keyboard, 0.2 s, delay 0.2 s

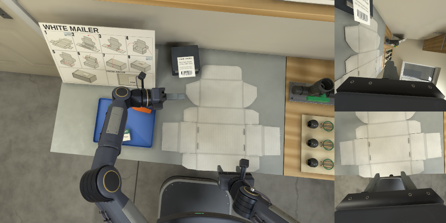R 232 938 -77, 1 94 34, 100 0 -4, 60. L 54 903 196, 97 21 8, 21 -98 2, 0. Base. Camera 1078, 0 99 15, 100 0 0

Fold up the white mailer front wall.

R> a1 f22 L> f23
